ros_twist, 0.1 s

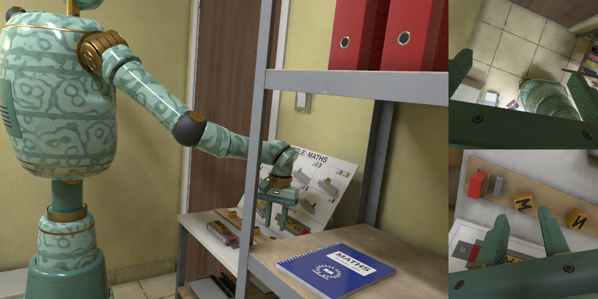R 412 -568 72, -1 0 -100, -39 92 0, 34. L 332 391 466, 43 -3 -90, -3 -100 2, 110. Base. Camera -382 -1201 481, 66 73 -19, 75 -66 7

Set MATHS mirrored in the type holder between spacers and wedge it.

right_twist: {linear: {x: -0.001, y: -0.001, z: -0.092}, angular: {x: 0.00, y: 0.00, z: 0.00}}
right_gripper: {position: 0.034}
left_twist: {linear: {x: 0.000, y: 0.000, z: 0.000}, angular: {x: 0.00, y: 0.00, z: 0.00}}
left_gripper: {position: 0.110}
cmd_vel: {linear: {x: 0.000, y: 0.000}, angular: {z: 0.00}}
